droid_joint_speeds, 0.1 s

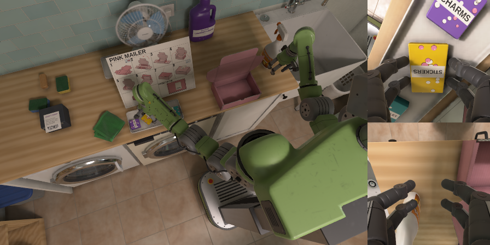R joints 13 -13 80 45 53 -137 -51, 520 -296 1051, 9 0 -100, 1 100 0, 40, tips 18 -28 146, 18 28 147, -18 28 147, -18 -28 147. L joints 25 19 29 48 40 -119 -134, 546 420 920, 0 0 -100, 85 53 0, 60, tips 18 38 147, 18 -38 147, -18 -38 146, -18 38 146. Torso joints 831. Base. Camera 45 429 2021, 34 -14 -93, -34 -94 2

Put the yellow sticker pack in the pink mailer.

[0.00, 0.00, 0.00, 0.00, 0.00, 0.00, 0.00, 0.69, 0.000, 0.000, 0.000, 0.000, 0.000, 0.000, 0.000, 0.000, 0.000, 0.000, 0.000, 0.000, 0.00, 0.00, 0.00, 0.00, 0.00, 0.00, 0.00, 0.60, 0.000, -0.020, 0.001, 0.000, 0.025, 0.001, 0.000, 0.031, 0.001, 0.000, -0.033, 0.000, 0.000, 0.000, 0.000, 0.00]
